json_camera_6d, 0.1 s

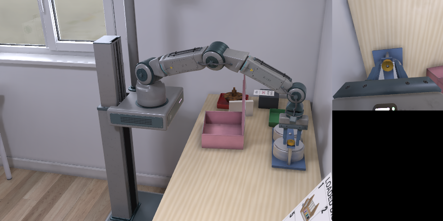R 525 132 1593, 4 90 43, -96 -8 26, 40. Base. Camera 958, -5 -90 -43
{"arm": {"position": [0.525, 0.132, 1.593], "rotation": [-0.268, 0.423, -0.866, -0.963, -0.079, 0.259], "gripper": 0.040}, "base": [0.000, 0.000, 0.000]}

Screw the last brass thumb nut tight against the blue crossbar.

{"arm": {"position": [0.525, 0.132, 1.593], "rotation": [0.292, 0.397, -0.870, -0.955, 0.164, -0.246], "gripper": 0.040}, "base": [0.000, 0.000, 0.000]}
